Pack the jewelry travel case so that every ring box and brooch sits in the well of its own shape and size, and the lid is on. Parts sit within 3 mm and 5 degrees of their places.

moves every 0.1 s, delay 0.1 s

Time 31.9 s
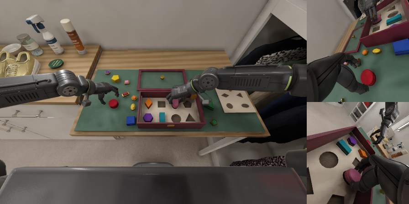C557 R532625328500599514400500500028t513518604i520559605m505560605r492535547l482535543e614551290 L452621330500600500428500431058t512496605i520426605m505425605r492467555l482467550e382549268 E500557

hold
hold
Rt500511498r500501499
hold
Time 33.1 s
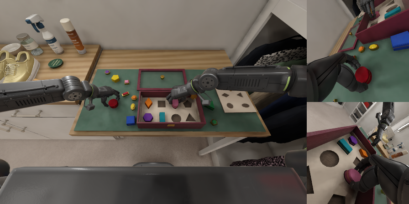C557 R532626329499599514400499499028t512518604i520559605m505559605r492536547l482535543e613552290 L452629329500600500428500431046t513491605i520433605m505432605r492467555l482467550e383553270 E500557

L500501499t500496500i500499500m500505500
R500502500 Lt500497500i500501500m500501499
Lt501493499i500504500m500503499r500499499l500500498
Lt501488498i499507499m500505498r500500497
Lm500506499l501500498
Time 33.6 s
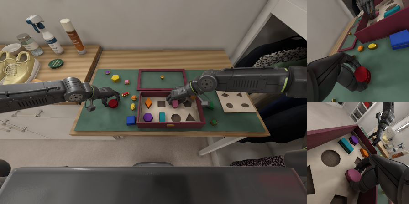C557 R532627329499599514400499499028t513517604i520559605m505559604r492536547l482535543e613553291 L452630330500600500428500431041t513488604i520435605m505434605r492466553l482467549e383554271 E500557

Lt500488499i499507500m500507499r500500498l501499498
Lr500500498
L500500500r500500498l500500498
Li500506499r500500498l500500498
Rt499512498m501496499
Lt501487498r500500498l500500498
hold
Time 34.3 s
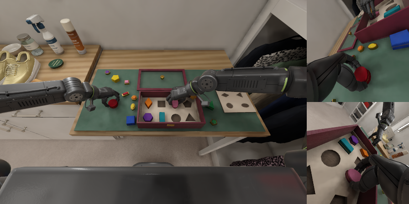C557 R532627329499599514400499499029t512517604i520558605m506559604r492536547l482535543e613553291 L452630330500600500428500431041t513489605i520436605m505435605r492466550l482466545e383554271 E500557

hold
R501500499 Lr500499499l500499499
R501499499
R501498498
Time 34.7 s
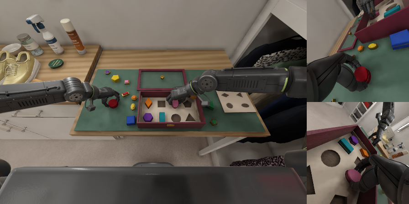C557 R532627329499599514400499500029t512517605i520558605m506559604r492536547l482535543e613552290 L452630330500600500428500431041t513489604i521436605m505435605r492466548l482466544e383554271 E500557

R501499497
R500500497 Lt500487499r500499499l500499499
R500501498
R500502498
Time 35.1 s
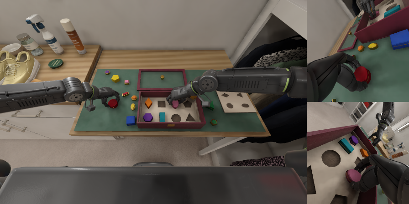C557 R532627328499599514400499500028t511518604i520559605m506559604r492536547l482535543e614552290 L452629330500600500428500431041t513489605i521436605m505435605r492465547l481465543e383554270 E500557

Rt502512498
hold
hold
R500500499
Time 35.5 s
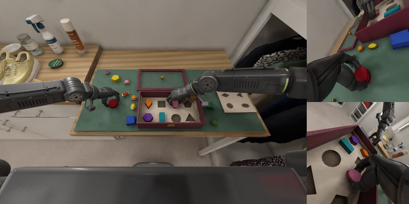C557 R532627328499599514400499500028t511518604i520559605m506560604r492536547l482535543e614552290 L452629330500600500428500431041t513489605i521436605m505435605r492465547l481465543e383554270 E500557

R500498498500499500500
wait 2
R500500498
R500501498
hold
R500501498t503512497m499495499
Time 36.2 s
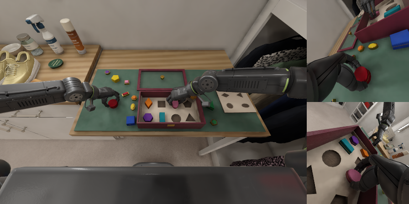C557 R532627328499599514400499499028t511518605i520559605m506560605r492536547l482535543e614553290 L452629330500600500428500431041t513489605i521436605m505435605r492465547l481465543e383554270 E500557

hold
hold
R500500498
R500498498
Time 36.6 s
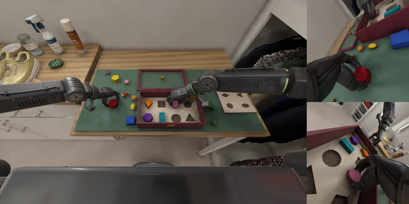C557 R532627328499599515400499499028t511518604i520559605m505560605r492536547l482535543e614553290 L452629330500600500428500431041t513489605i521436605m505435605r492465547l481465543e383554270 E500557

R501498498500501500500
hold
hold
R500501498
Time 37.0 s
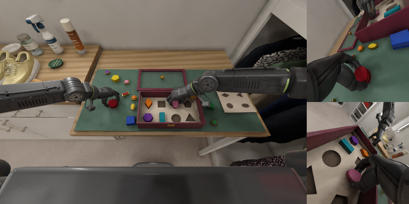C557 R532627328499599515400499500028t512518604i520559605m505560605r492536547l482535543e614552290 L452629330500600500428500431041t513489605i521436605m505435605r492465547l481465543e383554270 E500557

hold
R500502498
hold
hold
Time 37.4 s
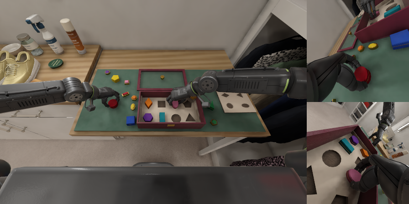C557 R532627328499599515400499500028t511519604i520559605m505560605r492536547l482535543e614553290 L452629330500600500428500431041t513489605i521436605m505435605r492465547l481465543e383554270 E500557

hold
R500499498500499500500
R500498498
R500498498
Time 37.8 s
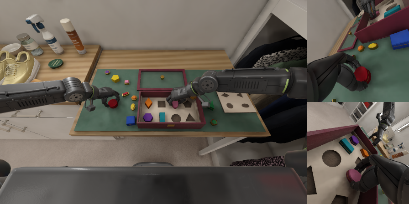C557 R532627328499599515400499499028t511519604i520559605m505560605r492536547l482535543e614553290 L452629330500600500428500431041t513489605i521436605m505435605r492465547l481465543e383554270 E500557

R499498499
R499500499
hold
R500501499
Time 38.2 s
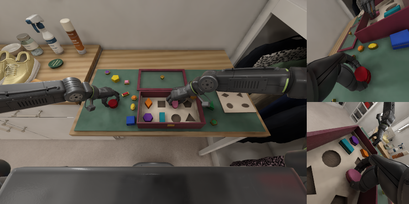C557 R532627328499599515400499499028t512518604i520559605m505560605r492536547l482535543e614553290 L452629330500600500428500431041t513489605i521436605m505435605r492465547l481465543e383554270 E500557

R500501499
hold
hold
hold
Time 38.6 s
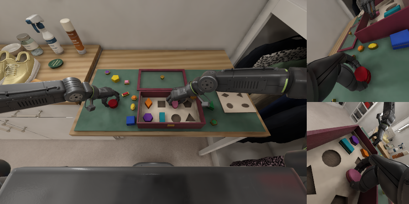C557 R532628328499599515400499499028t512518604i520559605m505560605r492536547l482535543e614553290 L452629330500600500428500431041t513489605i521436605m505435605r492465547l481465543e383554270 E500557

R500501498t502506499i499497499m500497499 L501487499500503500500
Rt501500500i500499500m500499500 L504472498500506500500
Rt500499500i500501500m500501500 L516455495500512500500
R501499498t500499500i500502500m500502500 L531446491500518500500
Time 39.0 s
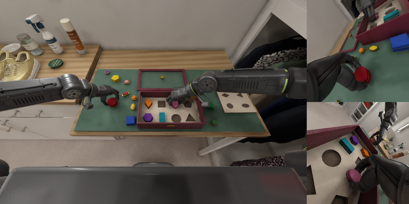C557 R532628328499599514400499499031t512516604i520559605m505560605r492536547l482535543e614553290 L453622329500600500424500435041t512489605i521436605m505435605r492465547l481465543e383551269 E500557

R501498498t500499500i500503500m500503500 L549451486500522500500e513478523
R501495499t501498500i500503500m500503500 L564462482500524500500e524478538
R501485500499500500500t500497500i500503500m500503500e501491499 L574477479500524500500e533481548
R504472500498500500500t501498500i500503500r500499501l500500501e504486495 L579487478500524500500e543485554
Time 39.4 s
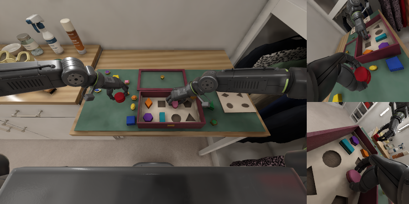C557 R532626328499599514400499499036t512515604i520563605m505564605r492536547l482535543e614552290 L472608325499600500409499458041t512489605i521436605m505435605r492465547l481465543e389544280 E500557

R518460500495501500500t500495500i500506500m500505500r500498505l501498505 L581495476500524499500e550490555
R536455499492503500500m500505500r500499504l500499503 L581498476500524499500e558494554
R555463499490503500500t500496500i500504500r500498504l501498503 L582501475499524499500e565498551
R568476499488503500500r500499504l501499502 L582503476500524499500
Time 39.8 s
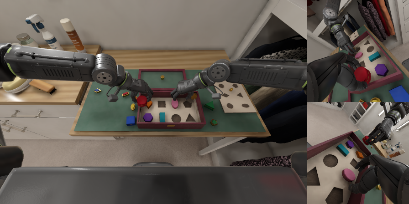C557 R542613328500600507400499501046t512510604i520569605m505569605r492534551l482533546e620548282 L499607317499600500401499484041t512489605i521436605m505435605r492465547l481465543e408541298 E500557

R575490499488503500500r500499504l501499502 L580509477500524499500
R576500499488503500500 L575517478500523499500
R568511499489503500500l500500501 L563527481500521499500e563526524
R556520499490503500500l500500501e505507489 L547534485500519498500e551531516
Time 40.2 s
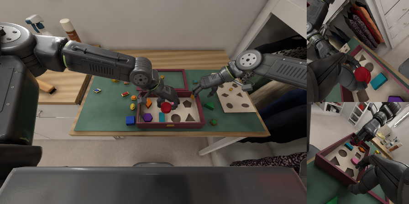C557 R566611327499600494400499505048t512509604i520569605m505569605r492533555l483532548e626550270 L524612311498600500401498512041t512489605i521436605m505435605r492465547l481465543e431545310 E500557

R537525499493502499500 L528535490500514498500
R521525499495502499500 L514531495500510499500t501487498i498506499m500505499r499499500
R508518499l500501501 L504523497
L501513498
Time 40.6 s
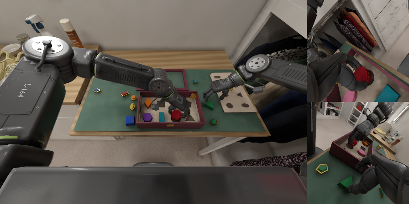C557 R576620327498599487400499507048t512509604i520569605m505569605r492533555l482532549e627552269 L531623308499600499403499525041t512488605i520435605m505435605r491464547l481465543e440554312 E500557

hold
L500502499501500499500
L499500499
hold
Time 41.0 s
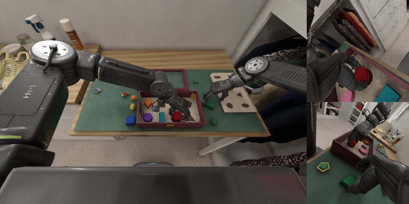C557 R576620327499599486400500507048t512509604i520569605m505569605r492533555l482533550e627553270 L532624308500600500403500526041t512488605i519435605m505435605r491464547l481465543e440555313 E500557

hold
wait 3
R498499499 L498499498
hold
hold
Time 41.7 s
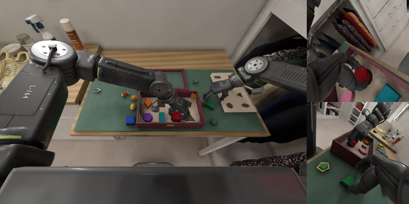C557 R576620327499599486400500507048t512509604i520569605m505569605r492533555l482533550e627553270 L531624308500600500403500526041t512488605i519435605m505435605r491464547l481465543e440555313 E500557

hold
hold
R500509498 L500501499
R500518498t500503500i500497500m500497500 L500502498
R500523498499500500500t500505500i500495500m500495500 L500503498
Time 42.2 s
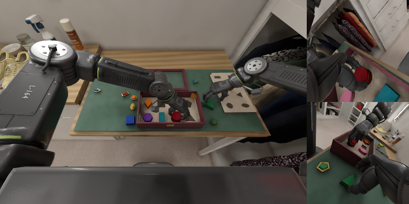C557 R576623327499599486400500507047t512510604i520569605m505569605r492533555l482533550e626553270 L532624308500600500403500526041t512488605i519435605m505435605r491464547l481465543e440555313 E500557

R499522498t500505500i500495500 L500505499
R499515499t500505500i500495500m500495500 L499507499
R499508499t500504500i500495500m500495500 L499508499
Rt500504500i500495500m500495500 L499506498
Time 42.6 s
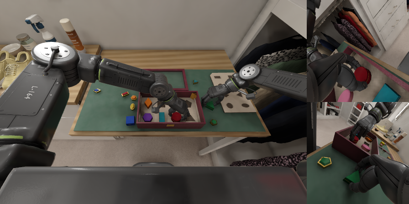C557 R576629327499599485400500507035t512515604i520562605m505563605r492533555l482533550e625556272 L532627308500600500403500526041t513488605i519435605m505435605r491464547l481465543e440557312 E500557

Rt500499500i500495500m500500501
Ri500495500m500501500 Lt499488499
Ri500494500
Ri500494500
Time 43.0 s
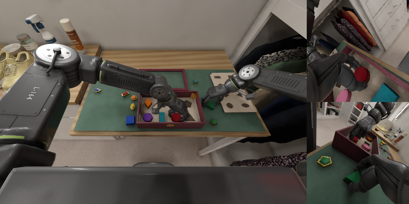C557 R576629327499599485400500507033t512514604i520557606m505563605r492533555l482533550e625556272 L532628308500600500403500526041t512488605i519435605m505434605r491464547l481465543e441558312 E500557

Ri500493500
R499496499i500493499 Lt500494500i500503500m500503500
R499489499500498500500i500492499 L499500499t501500500i500499500m500501500
R498481498500496500500t501503500i499497499m500499500 Lt500501500m500499500
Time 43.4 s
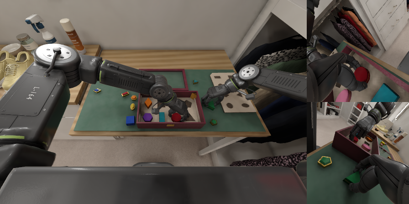C557 R576628327499599486400500507032t512513604i521552606m505563605r492533555l482533550e626555272 L532628308500600500403500526043t512489605i520435606m505434606r491464547l481465543e440557313 E500557

R497473497500492500500t501509499i499497499m500497499l500500499 Lt500501500i500498500m500498500
R494466496500489500500t501514498i499495498m500495499r500500498l500500498e499488502 L499498499t500502500i500498500m500498500e500500500
R489460493500486500500t501515498i499494498m500495499e498485504 Lt500503500i500497500m500497500e500499500
R482460488500484500500i498492498m500494499r500500497l501500498 L499491499500501500500t500504500i500496500m500496500
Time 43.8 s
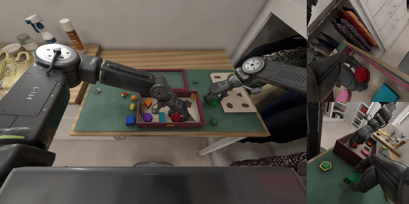C557 R575618326500599486400500496029t512515604i521552606m505562605r492533554l482533548e626552272 L532628308500600500403500526047t512492605i520432605m505432606r491464547l481465543e440558312 E500557

R474463483500483500500t502513498l501500498 L498482499501504500500t500502500r500500503l500501501
R468472478500482500500m500493498r500500498 L492470498502510499500i500498500l500501503
R463482475499483500500r500500498l500500498 L480462497504519499500r500502506l500501504
R460491473499483500500 L464461497506528497500t500499500r500501503
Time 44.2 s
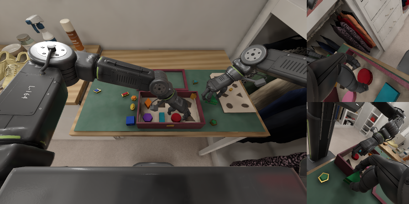C557 R565608320503599487403500476029t512515604i520552606m505561605r492533551l483533546e625549274 L529620308501600502406500535052t512494605i520429605m505429606r491465551l481466545e437555312 E500557

R458496472499483500500m500494498r500500498l500500498e489495518 L448467496507535496500r500500503l501502503e456498488
R459502473500483500500 L437478496507538495500t501501500m500501500r500501503l501501504e451504484
R461507474500483500500 L434487495506537495500t501496500i500503500m500503499r500501502l501501502e451506481
R469515479500486500500r500501498l500501499 L433494495505536494500t500500499i501500500m500500499r500501502l500500502e453510478
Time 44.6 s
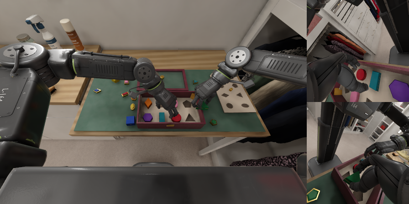C557 R552608311506599487410500457028t512515604i520552606m505561605r492533549l482533544e621548280 L511611307509599509428500570051t513493605i520429605m505430605r491466555l482467549e421555307 E500557

R481525486 L432499495504537494500t500498500i500501500m500501500e456511476
R492530493 L433503496503537494500t500501500i500498500m500498501e460504476
R498531497t502512498r499501499l500501499 L436507497503535494500i500499500m500499500e468492479
R499527498t502513497 L444511497502532494500m500499500e477486484
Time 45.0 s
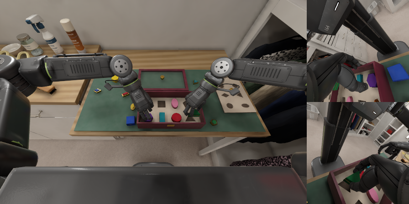C557 R548617308507599487413500450029t512515604i520552606m505561605r492534548l482534543e618551284 L490611306521598508463500593051t513492605i520429606m505429605r491466556l482467550e407556299 E500557

R500522499 L454516497501528495500l501500500e485486490
R500515499i499492497r500501500 L468521498500521496500e494492496
R500510499t502509499i499494498m500496499 L482525499e501496502
Rr500501500 L493521499500505500500e504498504
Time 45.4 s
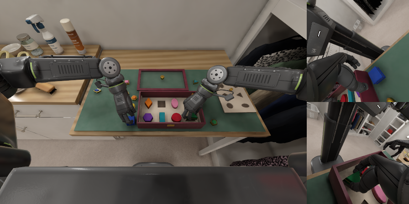C557 R548624308507599487413500450028t512515604i521551606m505561605r492535547l482535543e617553285 L478617305528596503489501599051t513492605i520429605m505429605r491466556l482467550e403553296 E500557

L498513499e504499504
R500500499500499500500t501510499 Le503498502
R500500499
hold
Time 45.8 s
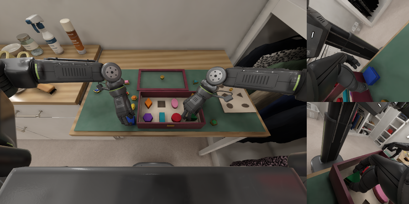C557 R548624308507599487414500450029t512515605i520551606m505561605r492536547l482535543e617553286 L477621305527596502490500599051t513492605i520429605m505429605r491466556l482467550e404552297 E500557

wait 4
L500500499
hold
hold
R500501498501499499500 L500509499
R500502497501498499500 L500519499t500498500i500502500m500503500
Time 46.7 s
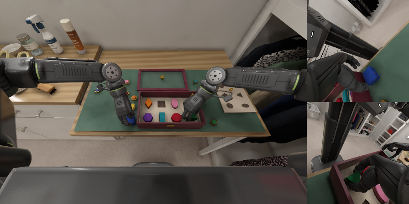C557 R548625308508599487414500449029t512515605i520551606m505561605r492536547l482535543e617553286 L477621305527596502490500599051t513492605i520429605m505429605r491466556l482467550e404553297 E500557

R500504497 L500524499t500496500i500505500m500505500
R499505498 L499523499m500505500
R499507498 L499516499t500496500i500505500m500505500
R500507498 Lt500496500i500505500m500505500
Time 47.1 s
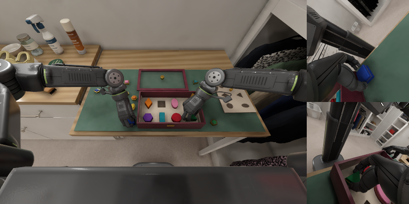C557 R548626307508599488415501448029t512515605i520551606m505561605r492536547l482535543e617554286 L477629305527596502490501599042t513488605i520434606m505434605r491466556l482467550e406557298 E500557

R500505498 L500503499t500496500i500506500m500505500
R500503499 Lt500496500i500506500m500505500
Lt500497499i500502499m500501499
Lt500492499i499503499m500503499r500500498l500500498
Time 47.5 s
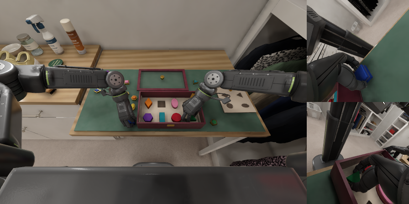C557 R548628307508599488415501448029t512515605i520552606m505561605r492536547l482535543e616555287 L477630305527596502490500599037t513487605i520438606m505438606r491466556l482467550e406557298 E500557

Lt501487498i499505499m500504499
Lm500505499r500500497l501500498
Rt500505499i499497499m500498499 L500494499t501487498i499507499m500507499l501500498
R500500499t500499500i500499500m500499500 L500485499m500507498r500500498e499490500
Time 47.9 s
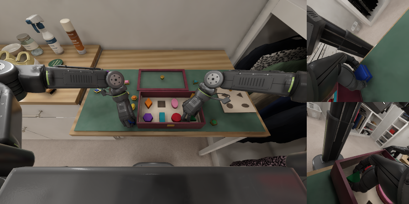C557 R548628307508599488415501448029t512515605i520552606m505561605r492536547l482535543e616555286 L477630305527596502490500599035t513485605i520438605m505438605r491466553l483467548e406557298 E500557

Ri500501500m500501500 L500470499r500500498l500500498e496483498
Rt500499500i500502500m500502500 L499456499r500500498l500500498e495476496
R500499499t500498500i500503500m500503500 L503450501500496500500e496472496
R500498499t500497500i500503500m500503500 L510454504500488500500m500506499r500500498l500499498e497474496
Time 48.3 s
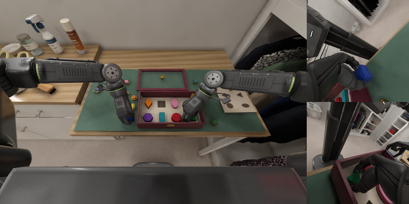C557 R548628307508599488415501448033t512512605i521554606m504563605r492536547l482535543e617555286 L477617306527596503489500599035t513486605i520438605m505438605r492467551l482467546e404550296 E500557

R500490499t501495500i499510499m500507500r500500501l500500502 L520465510500479500500e501480499
R500477499t501498500i499512499m501505500r500498505l500499503 L528478515500472499500e506488503
R505463503500504500500t501502500m501501500l501497504 L534487518500468499500i500506499r500499498l500499499
R516452510501511501500t500503500r500499503l500499504 L537493520500466499500
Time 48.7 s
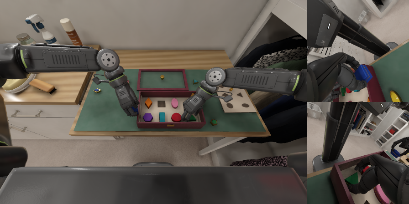C557 R548621308508599488414501449045t513510605i520566605m505569605r492534551l482534546e618552285 L486608311525596511461500592035t513486605i520438605m506438606r492466549l482466544e405544297 E500557

R532453520502518501500t500507500i500495500m500495500r500500504l500499504 L538496520500465499500
R547463530503523501500t500506500i500495500m500495500e521490466 L538498520500466499500e518491511
R558476538503526501500t500505500i500495500m500495500e518495469 L538501520500466499500e522487512
R564487543503527501500t500504500i500496500m500495500r500500501e513499475 L537504521500466499500e527482513
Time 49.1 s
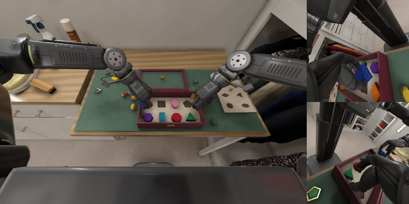C557 R561608317504599490404501471033t513516605i520562605m505563605r492534555l482533550e625549274 L498607318518596519428500570035t513486605i520438605m506438606r492466548l482465543e411541301 E500557

R567494544504527501500t500501500i501500500m500499500e509501481 L537508521500466499500m499506498r500499499l500499499e533479514
R567497544504526500500t500506499i500498500m500498500r500500499l501500499 L536513520501465499500e542472514
R567499544504527500500t500502500m500498500r500500501l501500500 L532519517501466499500e553464512
R567501544504527499500t500503500m500498500r500500501 L527524512501469499500
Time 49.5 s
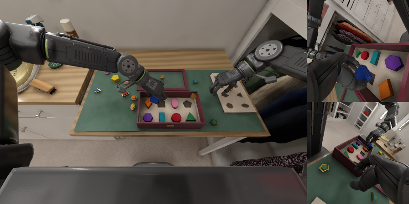C557 R583607332500600493400500501026t513521604i520559605m505560605r492534555l482533549e627549268 L510612325509597524407500536035t513486605i520438605m505438605r492465547l481464543e424532305 E500557

R564504541504526499500t500506499i500496499m500496499r500500499l500501499 L518525508501474499500
R557508536504523498500t500499500i501500500m500499500r500501500l500500501 L510521505501479499500
R550511532504520498500t500498500i500501500r500500501l500500501 L504518504501483499500e552478497
R541517528504519498500r500500501l500500501 L500516502501487500500e529497501
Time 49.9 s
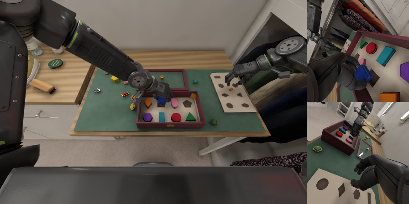C557 R603609346498600496404499529024t513522604i520558605m505558605r492534555l482533550e626551271 L515619328503597526400501509035t513486605i520438605m505438605r492465547l481464542e447518305 E500557

R534524524503518498500 L498516501501490501500e512508505
R524528517503515498500m500501500 L497514500501494501500
R515528509502511498500 L498509500
R507520503 L499505499
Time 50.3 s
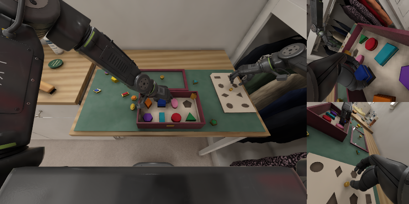C557 R613618352499600499411499545026t513520604i520559605m505559605r492534556l482533550e624554274 L515624328500596527400500500035t513486605i520438605m505438605r492465547l481464542e450521306 E500557

R502511500501503499500
hold
R499500499
L499499499
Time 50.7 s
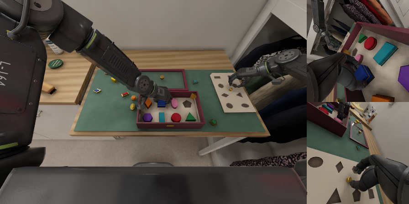C557 R614621353500600500412500548026t513520604i520559605m505559605r492534556l482533550e624555274 L515625329500596527400500500035t513486605i520438605m505438605r492465547l481464542e450521307 E500557

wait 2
L500501499
L500502499500500501500
L500504499
L499505499
